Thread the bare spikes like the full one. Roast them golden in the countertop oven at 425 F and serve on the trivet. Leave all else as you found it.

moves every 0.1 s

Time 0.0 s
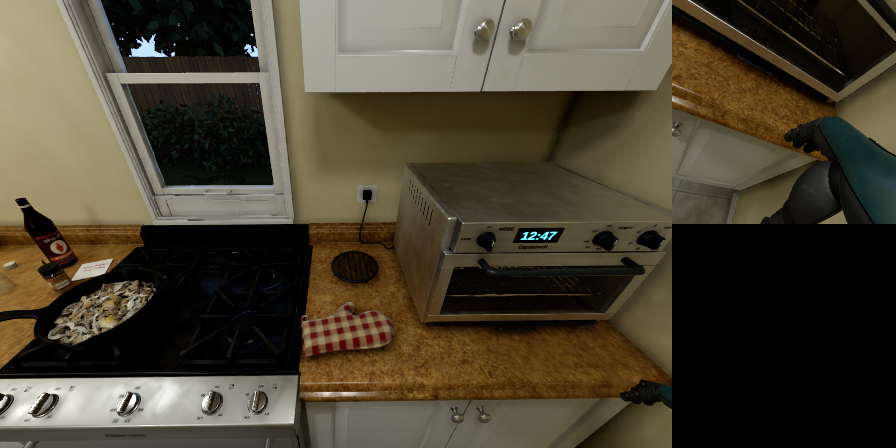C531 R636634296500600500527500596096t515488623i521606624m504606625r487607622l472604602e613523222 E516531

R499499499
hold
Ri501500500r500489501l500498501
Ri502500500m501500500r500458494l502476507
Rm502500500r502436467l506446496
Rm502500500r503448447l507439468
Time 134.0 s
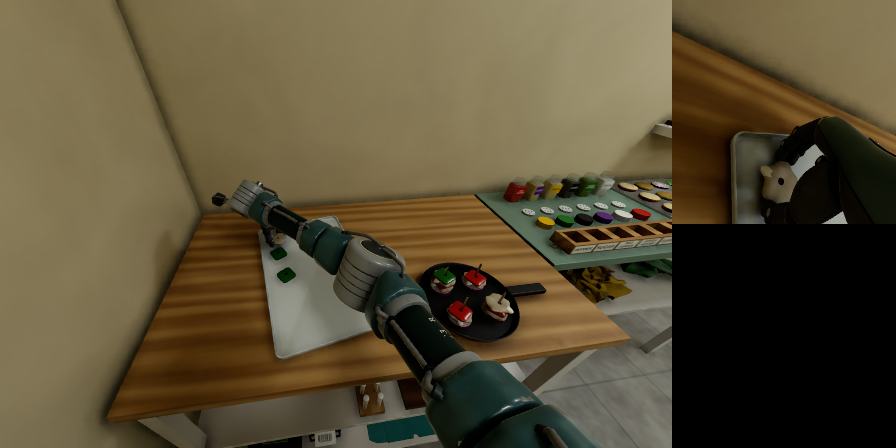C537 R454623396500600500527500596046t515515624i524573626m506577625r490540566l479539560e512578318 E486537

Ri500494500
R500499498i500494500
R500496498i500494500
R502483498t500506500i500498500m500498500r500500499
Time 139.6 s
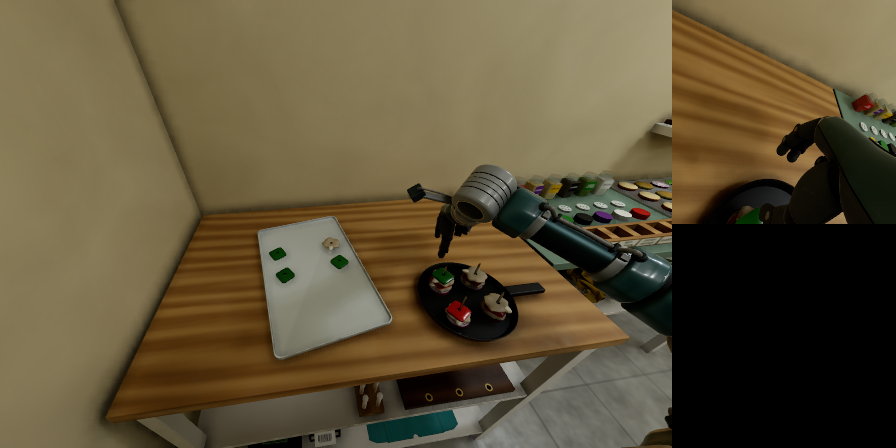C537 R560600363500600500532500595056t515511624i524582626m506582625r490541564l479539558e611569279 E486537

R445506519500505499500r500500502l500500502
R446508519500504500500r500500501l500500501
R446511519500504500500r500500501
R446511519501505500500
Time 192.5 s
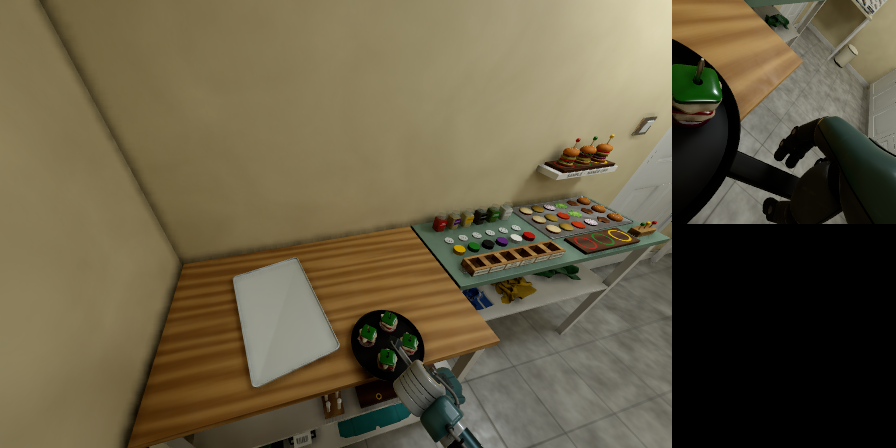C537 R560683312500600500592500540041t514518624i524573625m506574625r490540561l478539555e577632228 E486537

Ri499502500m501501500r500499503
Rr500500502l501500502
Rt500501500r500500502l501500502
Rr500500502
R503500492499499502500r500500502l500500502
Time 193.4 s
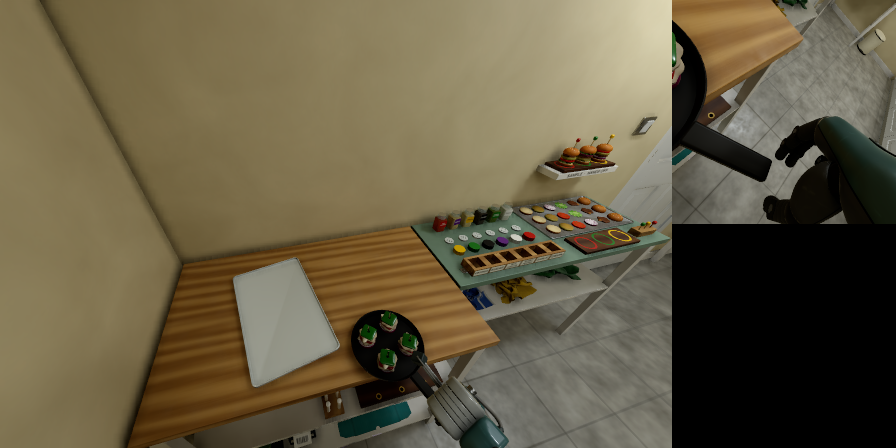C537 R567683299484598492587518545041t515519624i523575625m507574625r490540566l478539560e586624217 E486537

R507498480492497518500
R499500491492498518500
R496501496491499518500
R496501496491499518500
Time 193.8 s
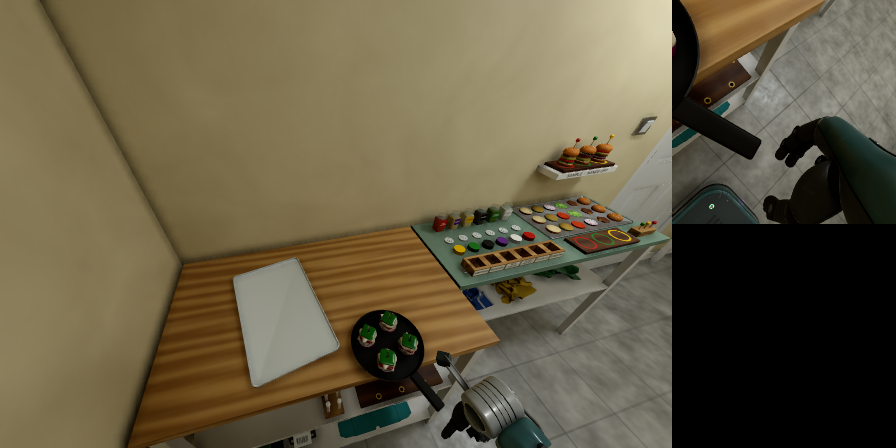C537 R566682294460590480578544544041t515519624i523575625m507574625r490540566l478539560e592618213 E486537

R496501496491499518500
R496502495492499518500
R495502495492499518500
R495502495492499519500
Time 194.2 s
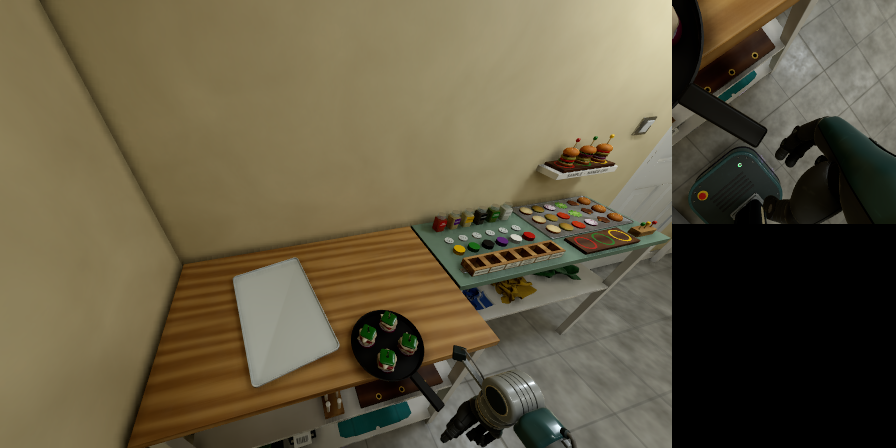C537 R564683292439574470563567539041t515519624i523575625m507574625r490540566l478539560e593617215 E486537

R495502495491499519500
R495502496491499518500
R494502496491499518500
R494502495492499518500
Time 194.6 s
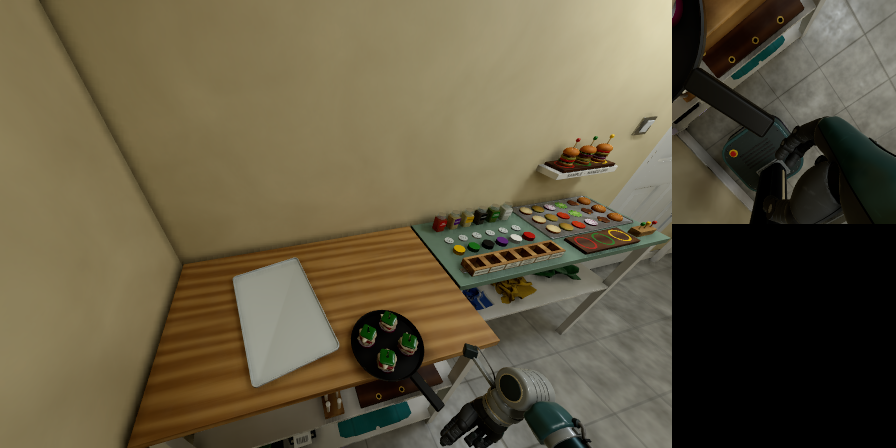C537 R561683290425554462545584531041t515519624i523575625m507574625r490540566l478539560e594618218 E486537

R494502495492499518500
R494503495492499518500
R494503495491499518500
R494503494491499518500
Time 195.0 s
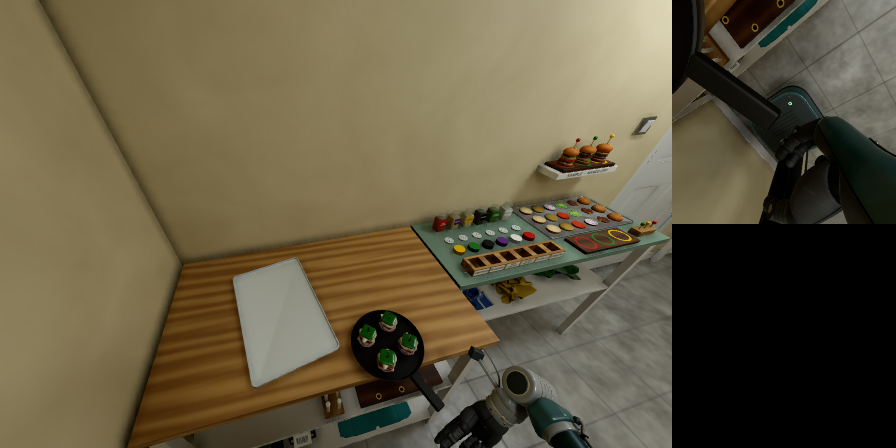C537 R559683288414524456517597519041t515519624i523575625m507574625r490540566l478539560e592621223 E486537

R494503494492499518500
R494502495493499516500
R495502496494499512500
R496501497496499508500
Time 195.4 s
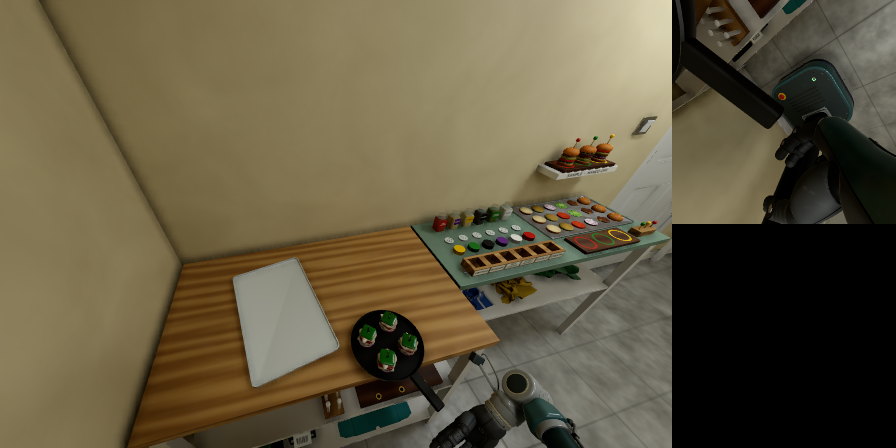C537 R557683286412502453497599510041t515519624i523575625m507574625r490540566l478539560e590624229 E486537

hold
hold
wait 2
R500500500
R500501500
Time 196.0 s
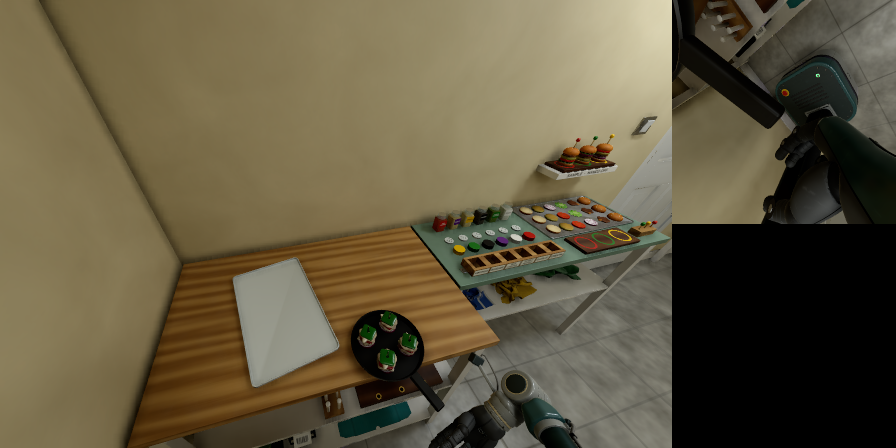C537 R557683285412500453495599510041t515519624i523575625m507574625r490540566l478539560e589625230 E486537

hold
R499501500
hold
hold
Ri498493500m497493500r500496502l502498502
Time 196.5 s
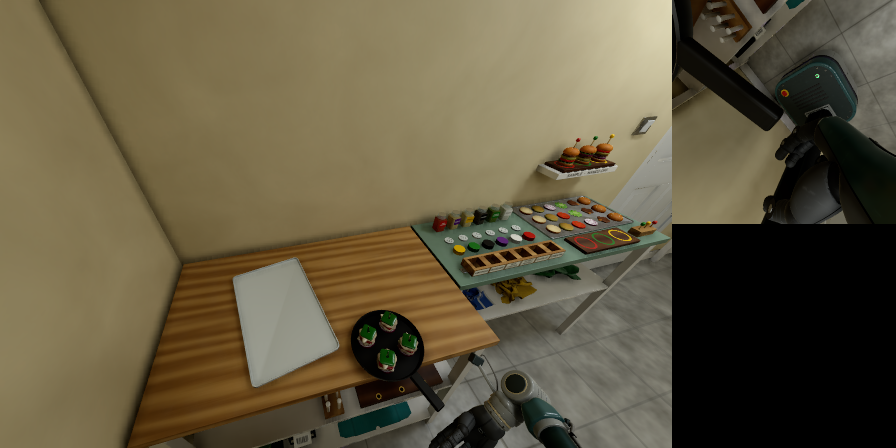C537 R557684286412500453495599510041t515519624i523575625m507574625r490540566l478539560e589625230 E486537

Ri499493501m497492501r500501507l501501506
Ri499485497m498486495r500501508l501501507
Ri499485496m500486494r500502508l500502507
Ri499486495m501486493r500500505l500501506
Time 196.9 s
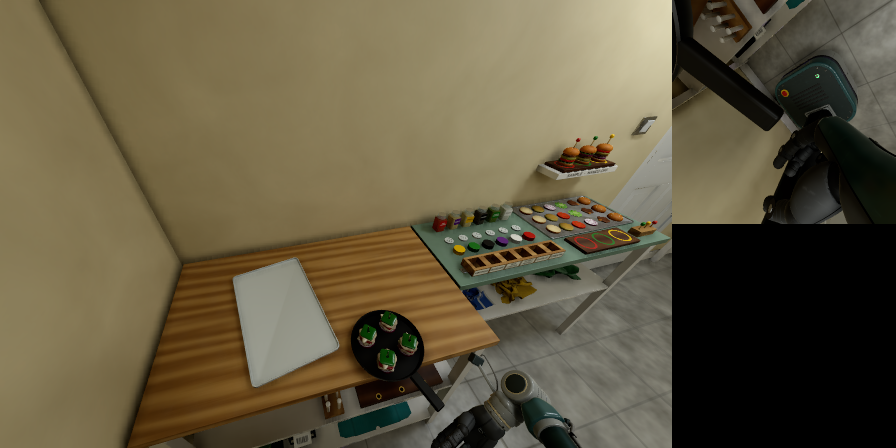C537 R557683286412500453495599510026t515519624i522560623m504560622r490540574l479539567e589625230 E486537

Ri499487495m501489495r500499504l500501505
Ri499488495m501490495r500498504l500500504
Ri499489495m500490496r500498504l501500504
Rr500499504l501499503
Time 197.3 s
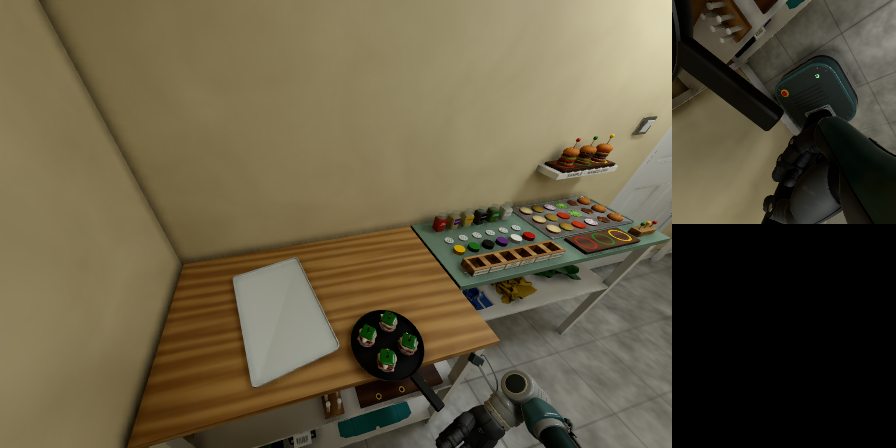C537 R557683286412500453495599510013t515519624i521546618m505548616r490539580l479540572e589625230 E486537

Rr500499504l501499503
Rr500499504l500499503
Rr500499504l500500504
R498499501r500500504l500500504
R495500506500497500500r500500505l500500504
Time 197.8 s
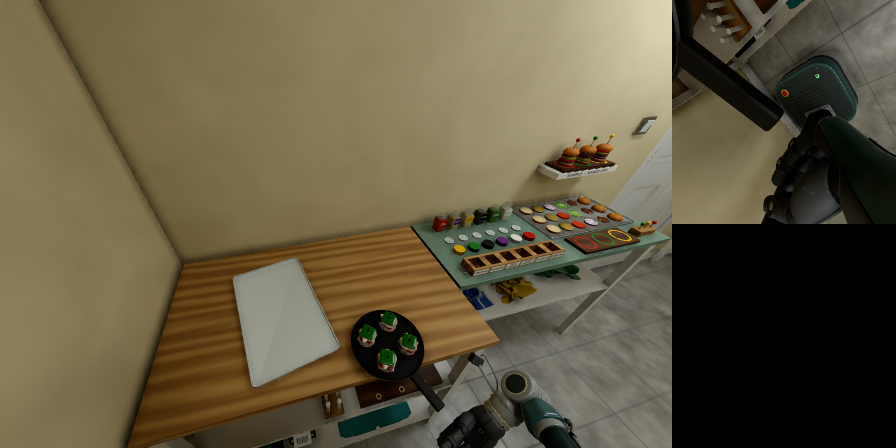C537 R557683286412500453495599510008t514519624i520541616m505543614r490537587l480539579e589625230 E486537

R490501512500494500500r500500505l500500504
R487502517500494500500r500500504l500500504
R485501520500495500500r500500504l500500504
R484500523r500500504l500501504
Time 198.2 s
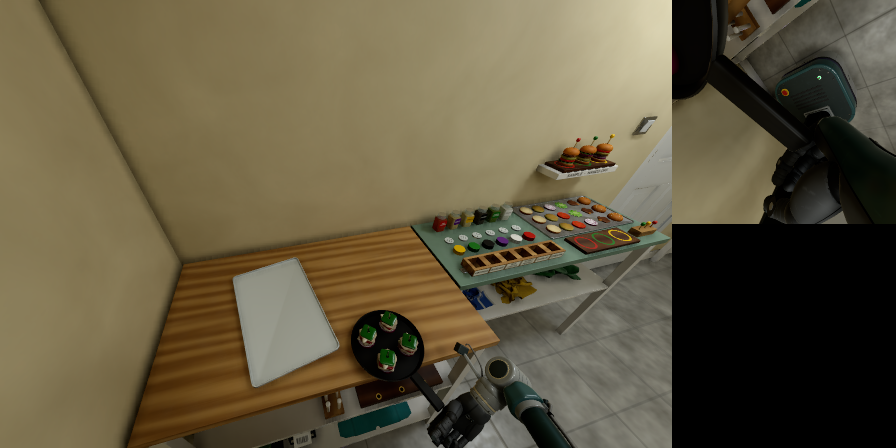C537 R553684291415500447494599509008t514519624i520541616m505543614r490537592l480539583e587627239 E486537

R482500527r500500504l500501504
R479499529r500501504l500501504
R479499528r500501505l500501504
R481499525r500501505l500501504
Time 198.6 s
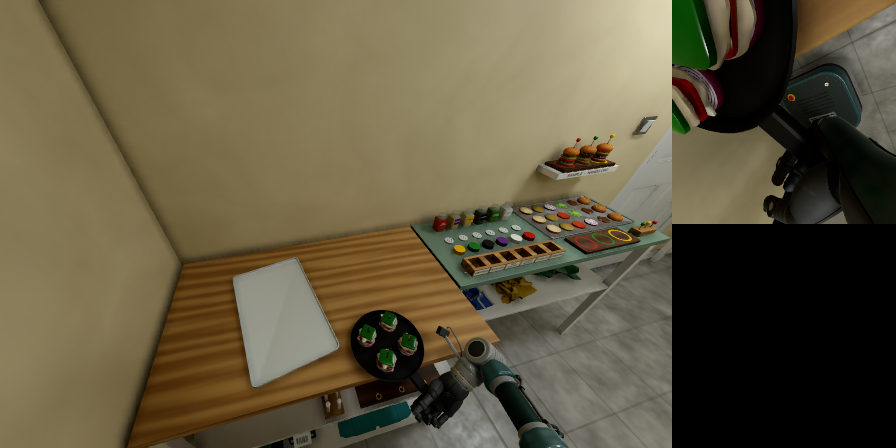C537 R546684302416499446494599509008t514519624i520541616m505543614r490537597l480540588e582630249 E486537

R485499521r500501504l500501504
R491499512r499501504l500501503
R496499503r499501504l499502504
Rr500502504l499502504
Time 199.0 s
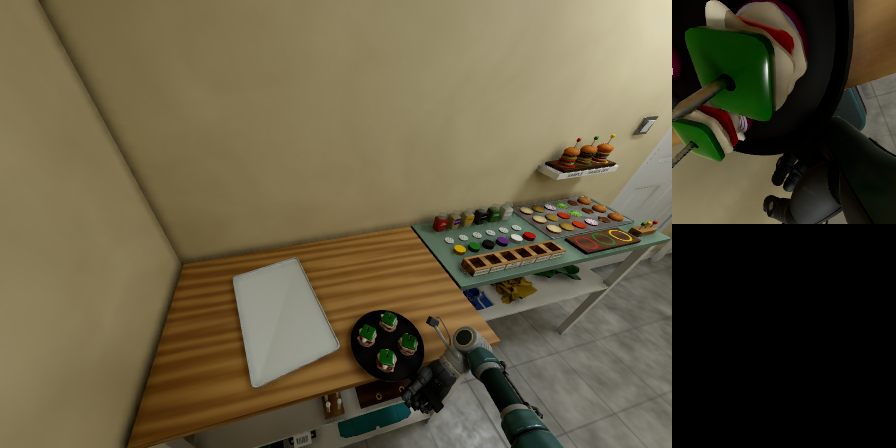C537 R541684309416499446494599509008t514519624i520541616m505542614r489539604l479541594e580630254 E486537

Rr500502504
Ri500496496m501495494r501493492l503493493
Ri499494495m502490490r502491490
Ri499493494m501490490r501491490l503493492
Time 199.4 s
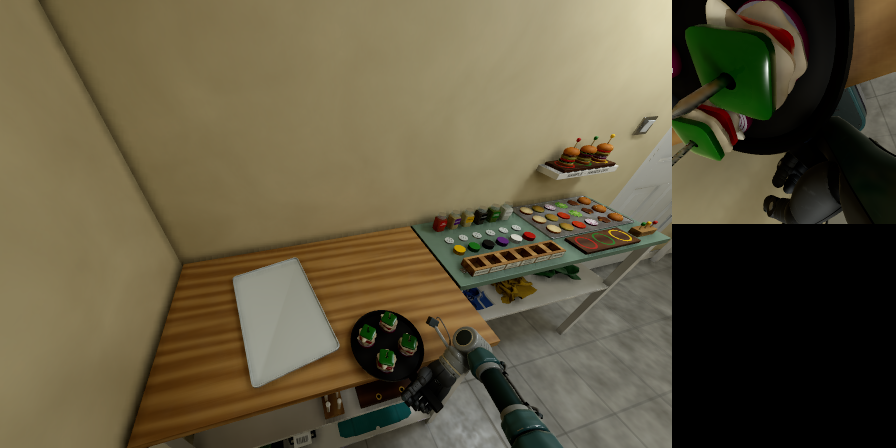C537 R541684309416499446494599509005t514519624i520539614m506540611r491536602l480539593e580630254 E486537

Ri499495494m500491489r501493490l502494492
Rm499492489r500493489l502494491
Ri500498496m499494491r501494489l502495491
Ri500498496m499497493r500496491l502496491
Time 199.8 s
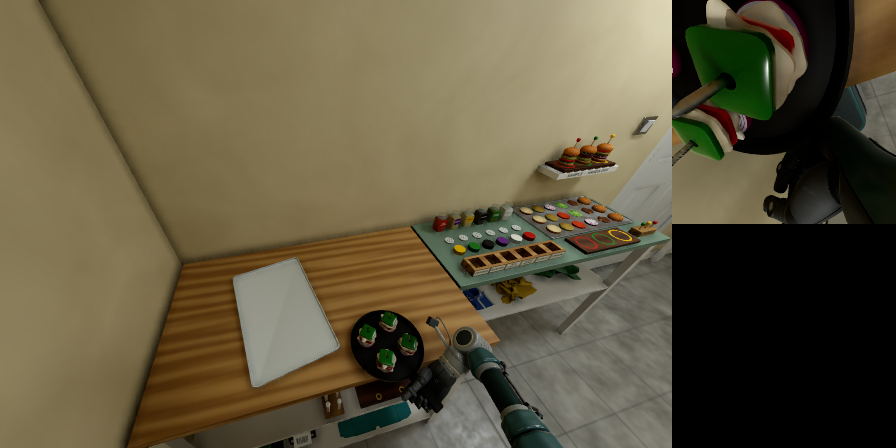C537 R541684309416499446494599509000t515519624i519533606m506527596r492525588l483530580e580630254 E486537

Ri500498496m500499495r500498493l502498493
Ri500499496m500500495r500500494l501499494
Ri500499496m500500495r500501495l500500496
Ri500499496m500501495r500501496l500500496
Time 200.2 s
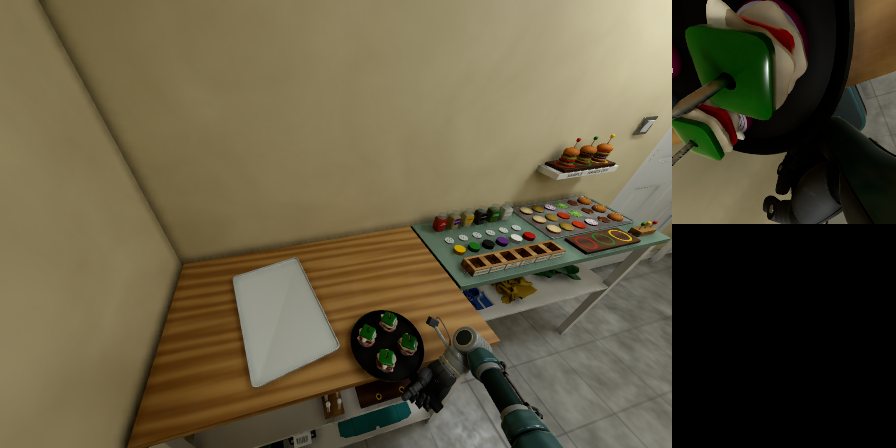C537 R541684309416499446494599509000t515519624i519531601m505526589r492524579l483528572e580630254 E486537

Ri500499496m500501496r500501496l500501496
Ri500499496m500501496r500501496l501501495
Ri500499496m500501496r500501496l501501496
Ri500500496m500501496r499502496l501501496
R500499499501500500500i500500496m500501496r499502496l500501496
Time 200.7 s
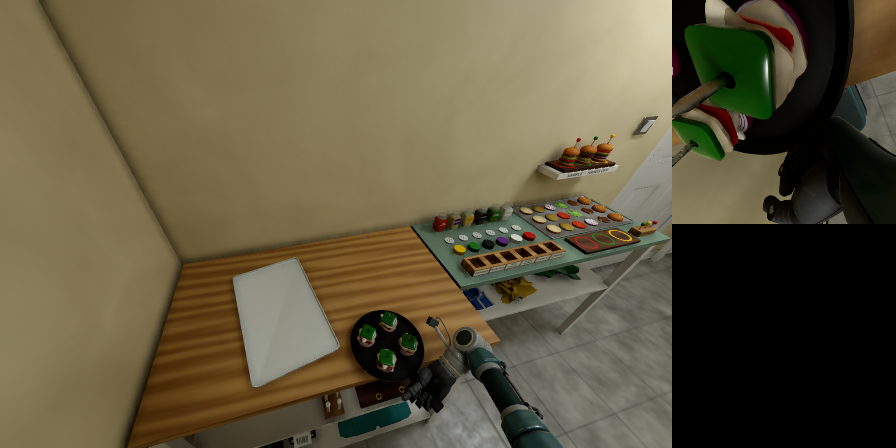C537 R541684309416499446494599509000t515519624i519529594m505528582r492525574l483529566e580630254 E486537

R500498499503500501500i500500496m500502496r499502496
R500498498505499502500i500500496m500502496r500502496
R500497498505499503500i500500496m500502496r500502497
R500496498505500503500i500500496m500502496r499502497
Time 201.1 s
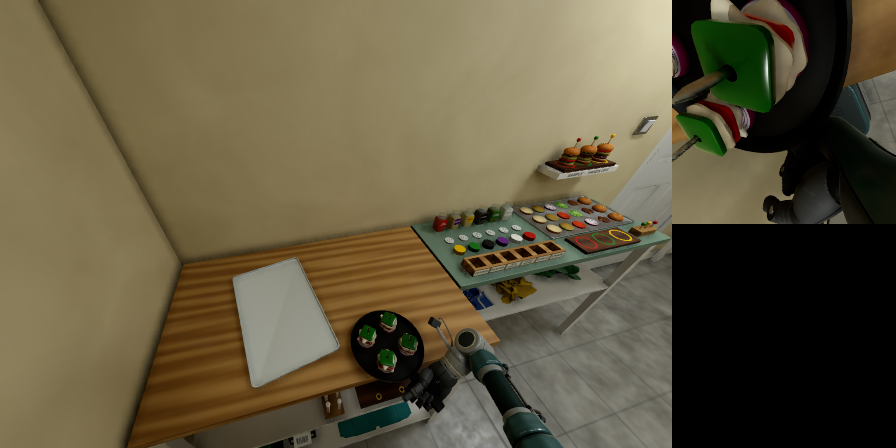C537 R542684309416498446490599512000t515519624i519529588m505530576r492528569l482529563e580630253 E486537

R499496498506500502500i500500496m500502496r499502497
R499496498507500502500i500501496m500502496r499502497
R499495498507499502500i500501496m500502496r499502496
R499495498508499502500i500501496m500503496r499502496
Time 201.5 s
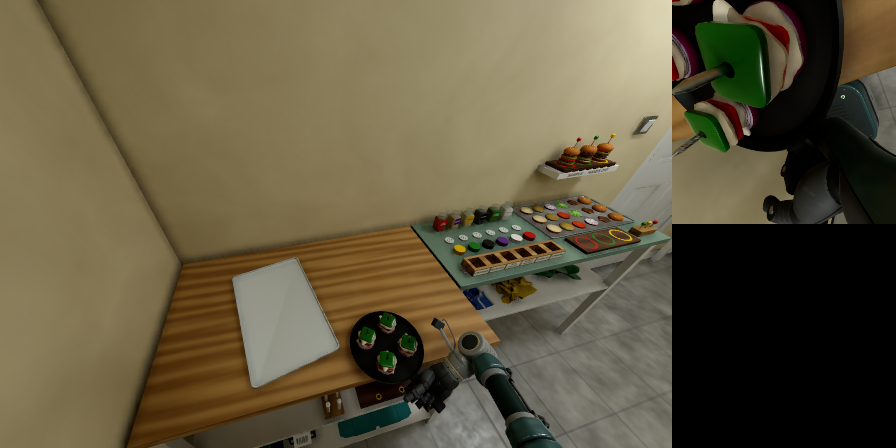C537 R542683308416497447486598517000t515519624i519530583m505533571r492530566l482528563e580631251 E486537

R499495498508499501500i500501496m500503497r499502497
R499494498509499501500i500501496m500503497r499503497
R500493498510499502500i500501496m500503497r499503497
R500490498511500503500i500501496m500503497r499503497
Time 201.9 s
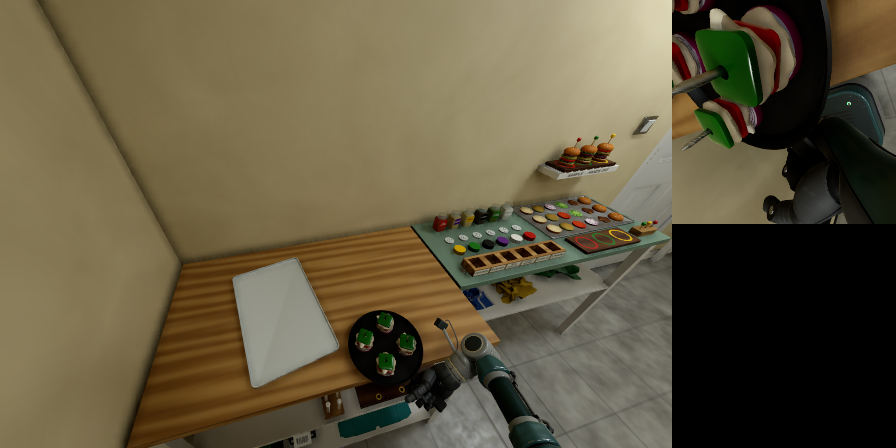C537 R542681308416497446482596523000t515519624i519532578m505536568r491532564l482528563e580631250 E486537

R500490498511500502500i500502496m500503497r499502496
R500490498511500502500i500502496m501503496r499502496
R500491498510500502500i500502496r499502495
R500486498509500502500i500501495m501503496
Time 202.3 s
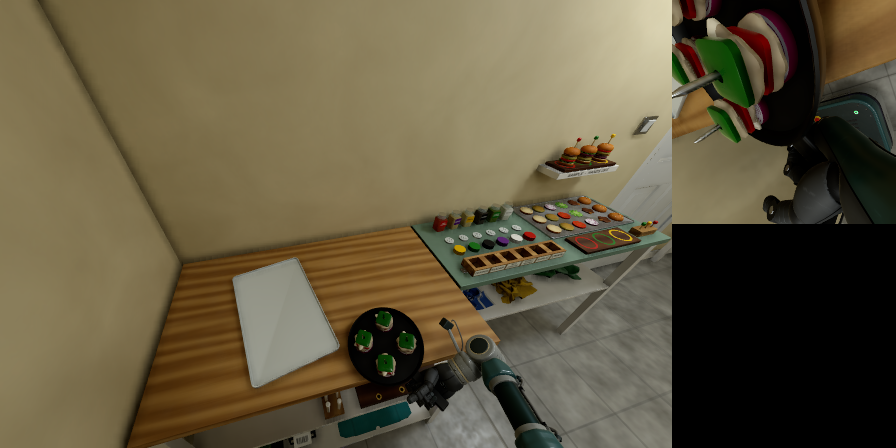C537 R542678307416497446478593530003t515519624i519535574m506538565r491533563l482528563e581631246 E486537

R500478499508500501500
R498470500507501501500i500501495m499503498r499503497
R493463502507504501500i500499492m498504498r499503498
R487459504507508501500m497504498
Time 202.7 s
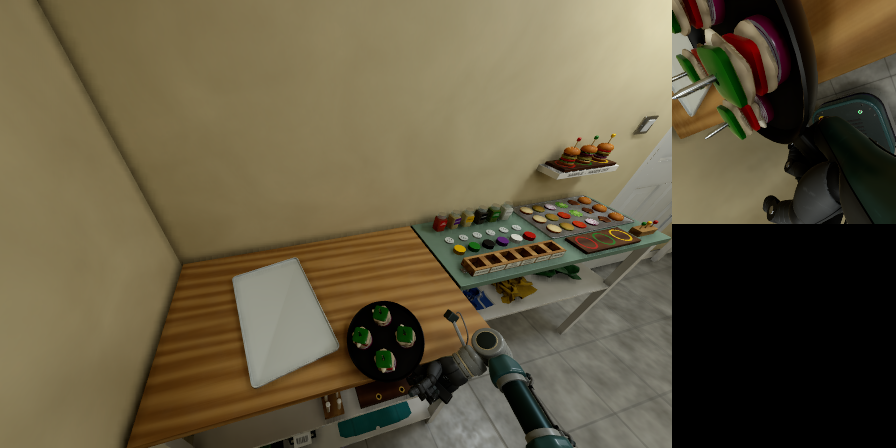C537 R540667308414498450479593531005t515519624i521539572m506539565r491533563l482528563e583630242 E486537

R480456507507512501500i499497494m497504498r498503498
R475456508507515501500r497503498
R474456509507516500500
R474457508507516500500
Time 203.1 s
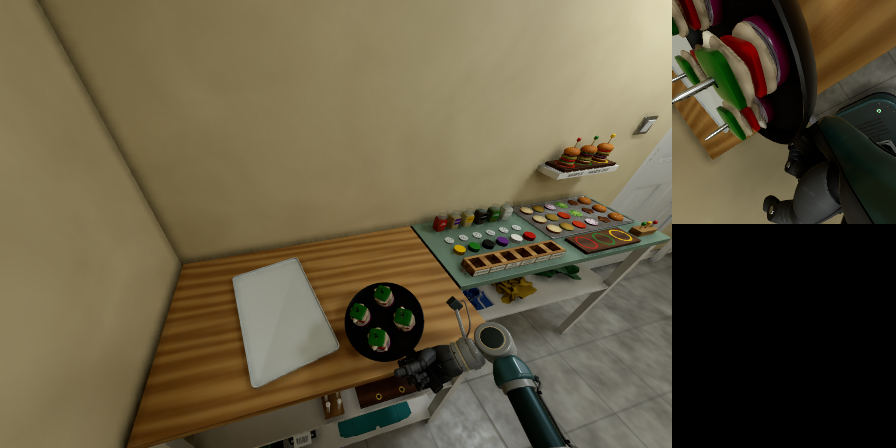C537 R531650312405499468487593535005t514519624i521539571m504539566r490533563l482528563e582630235 E486537

R474457509507517500500
R473457508507517500500
R473457508507516500500
R475460507508515500500
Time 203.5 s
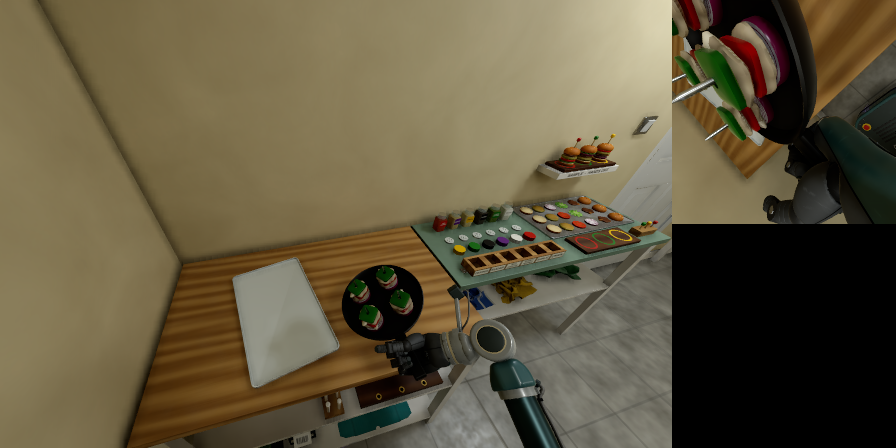C537 R520634317400499491495593536005t515519624i521539571m504539566r490533563l482528563e578632230 E486537

R479466506508513499500
R486475504507509499500
R493486501
hold
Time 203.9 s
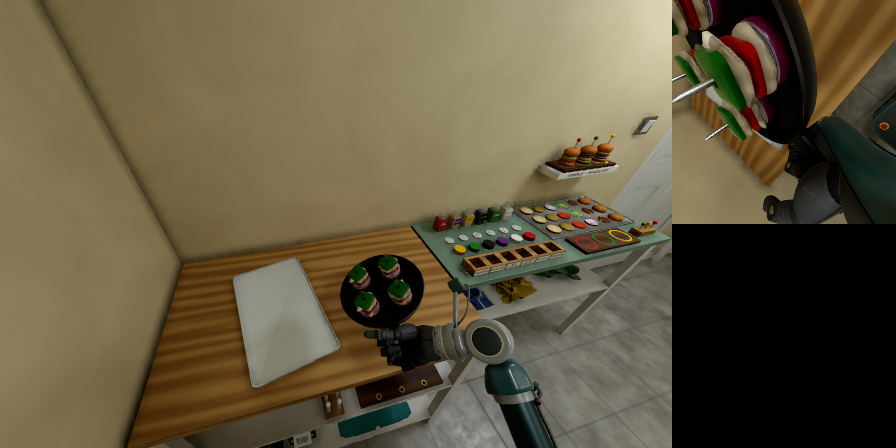C537 R516627319400498502499593538005t515519624i521539571m504539566r490533563l481528563e575634230 E486537

hold
hold
hold
R498497498508500496500
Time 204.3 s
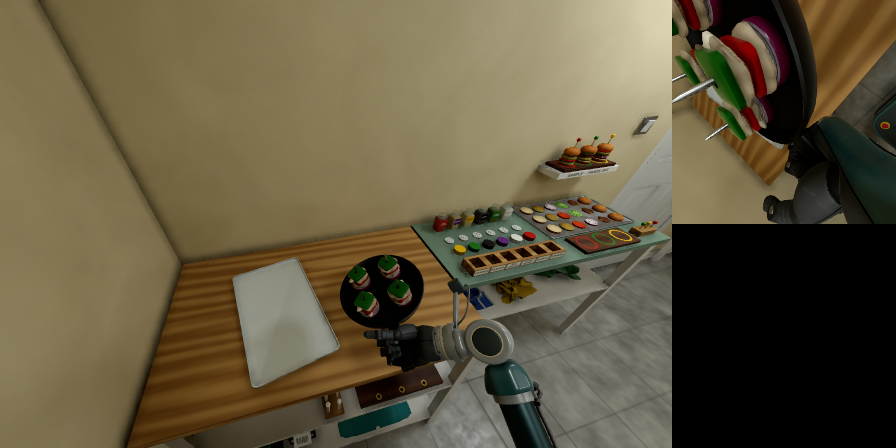C537 R516627319400497502498593537005t515519624i521539571m504539566r490533563l481528563e575634230 E486537

R498497498509500496500
R498496498510500496500
hold
R499497498
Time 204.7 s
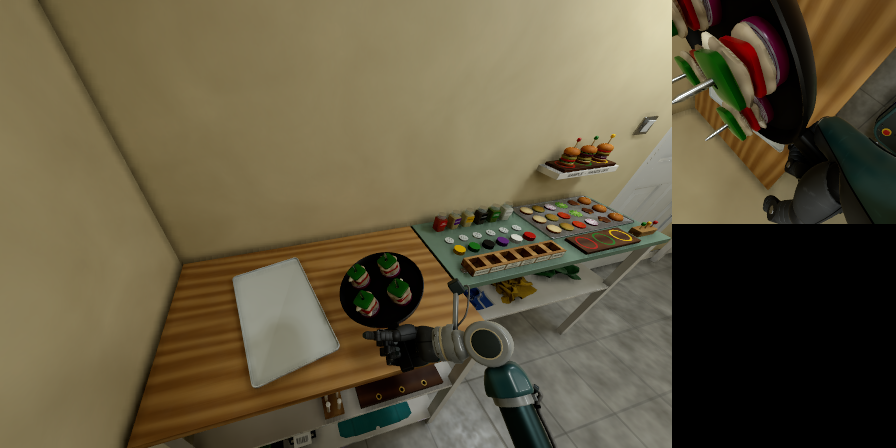C537 R516627319400499502500591541005t515519624i521539571m504539566r490533563l481528563e574634229 E486537

hold
R500496499506500499500
R501493500506500504500
R502492501505500508500
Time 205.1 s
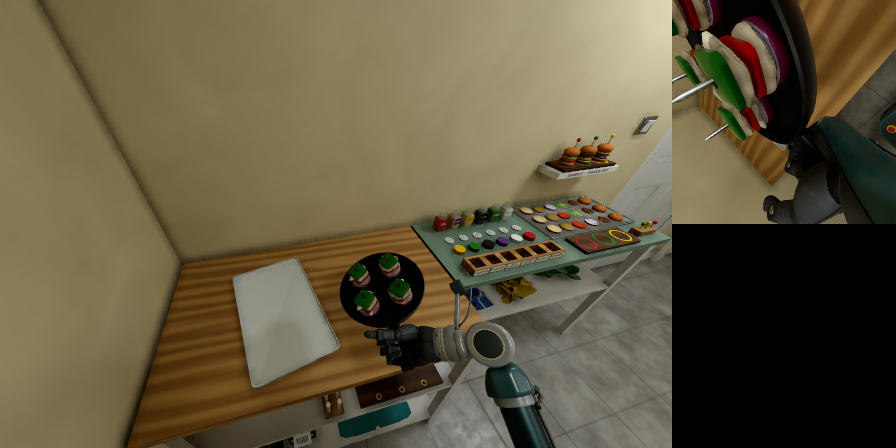C537 R516626319400493502494591541005t515519624i521539571m504539566r490533563l481528563e574634229 E486537

R502491501504501511500e487505498
R501491502503501512500
R501490502503500513500
R501490501503500512500
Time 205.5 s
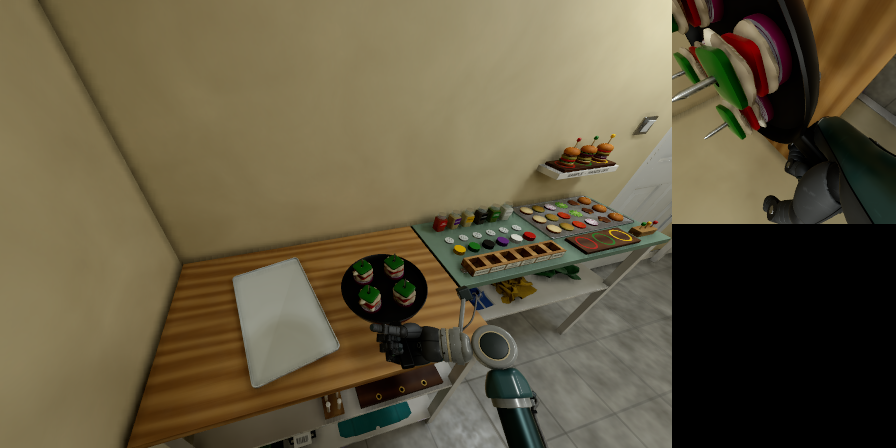C537 R518623321404473504476590537005t515519624i521539571m504539566r490533564l481528563e569636228 E486537

R501491500504500510500
R500493499505500505500
R499495499506500501500
hold
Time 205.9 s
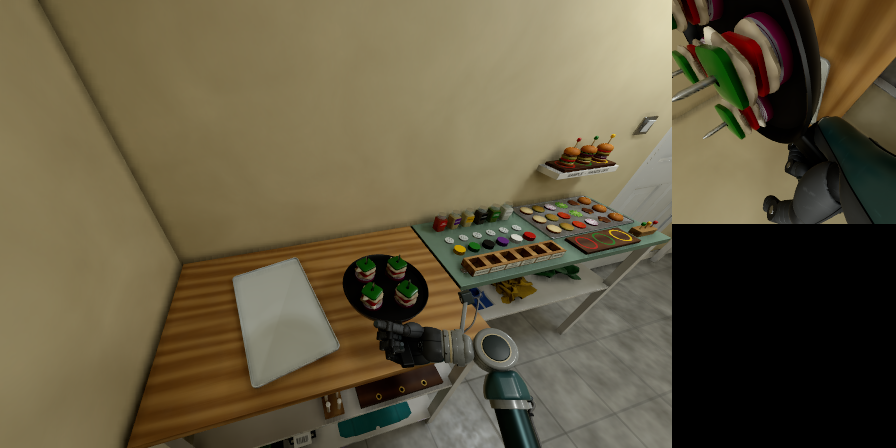C537 R518622321407464505468588536005t515519624i521539571m504539566r490533564l481529564e566637228 E486537

hold
hold
B500500499
R498496498507500497500 B500499496
B500499491
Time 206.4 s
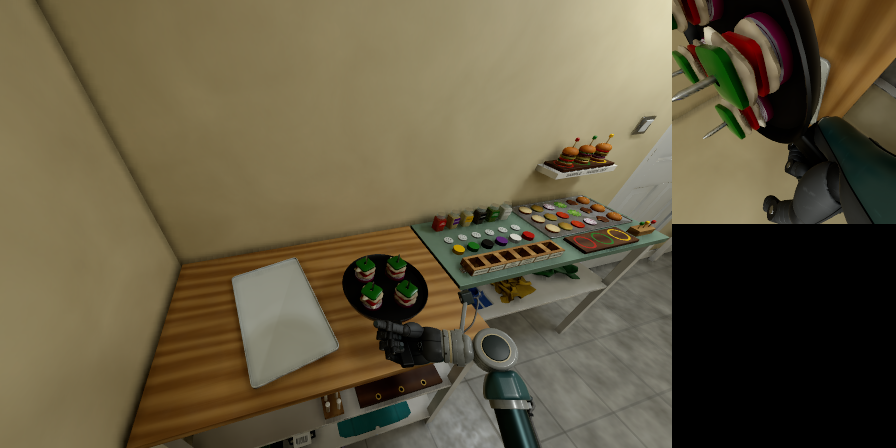C537 R518622321407463504467587536005t515519624i521539571m504539566r490533564l481529564e566638227 E486537

B501498486
B501497482
B501496478
B501496473
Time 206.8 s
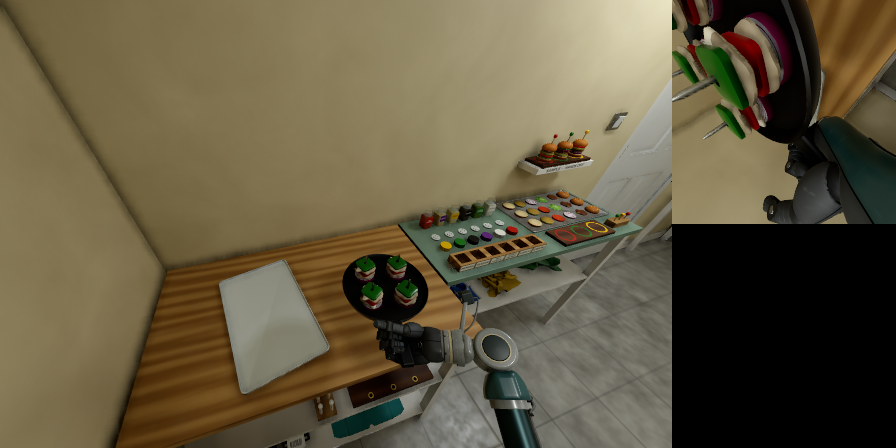C537 R518622321407464504468587536005t515519624i521539571m504539566r490533564l481529564e566637228 E486537

B501496468
B501495464
B501494460
B502493456
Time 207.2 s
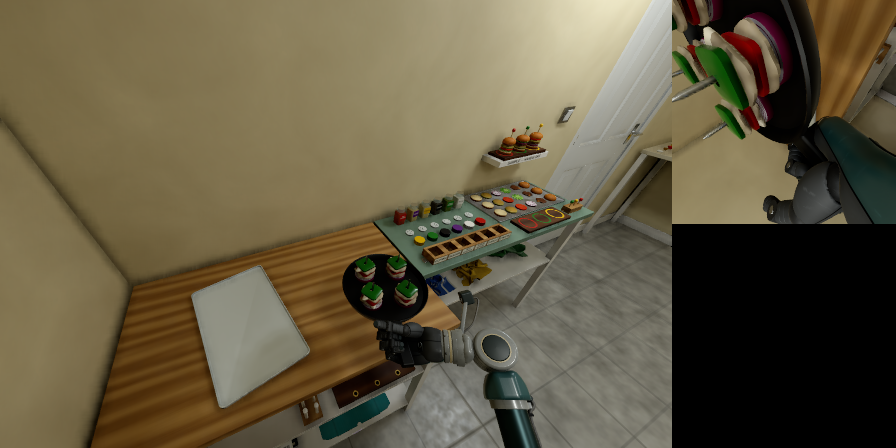C537 R518622321407464504468587536005t515519624i521539571m504539566r490533564l481529564e567637227 E486537

B502492451
B502492447
B502491444
B502491440
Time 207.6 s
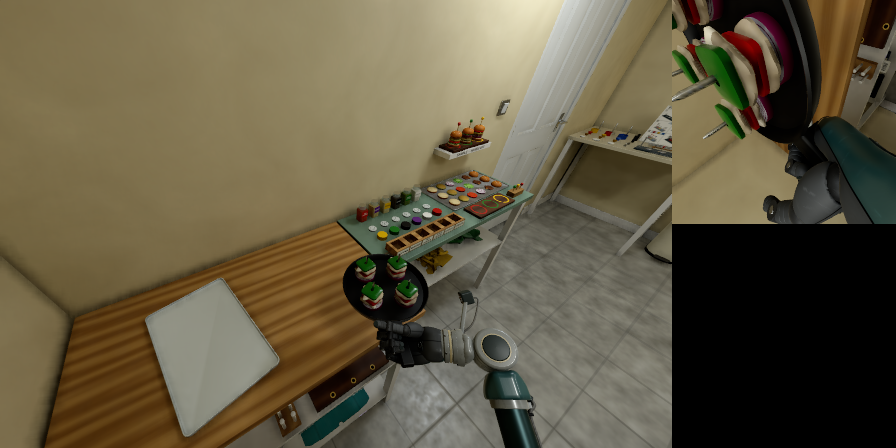C537 R518622321407464504468588536005t515519624i521539571m504539566r490533564l481529564e566637227 E486537

B502490437
B502490433
B502490430
R498496498507500499500 B502489427
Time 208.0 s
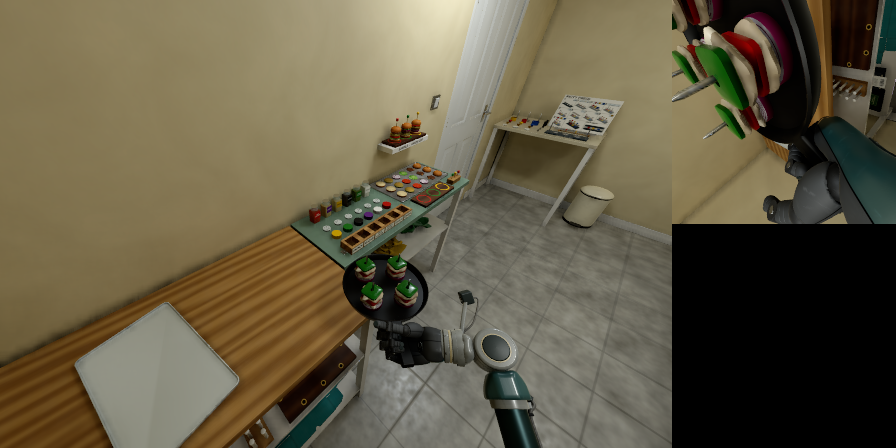C537 R518622321407464504468588536005t515519624i521539571m504539566r490533564l481529564e566637229 E486537

R498496498 B502489425
B503488422
B503488419
B503487417
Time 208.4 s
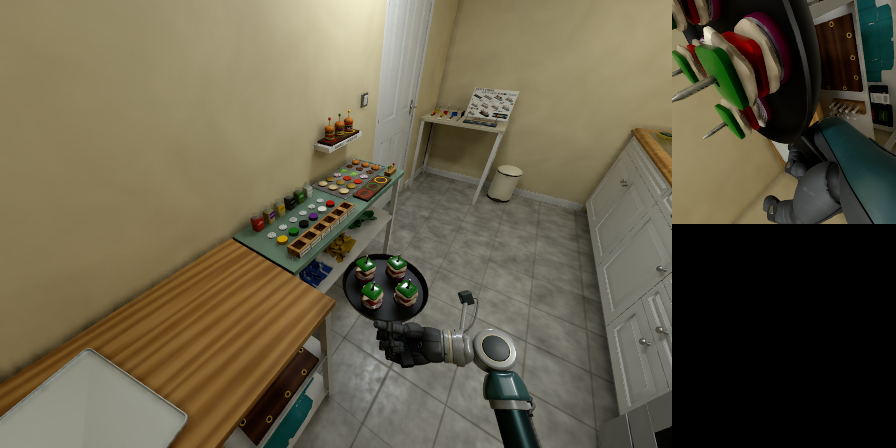C537 R518622321407463504467587536005t515519624i521539571m504539566r490533564l481529564e565638229 E486537

B502487415
B502487413
B503487411
B503486411
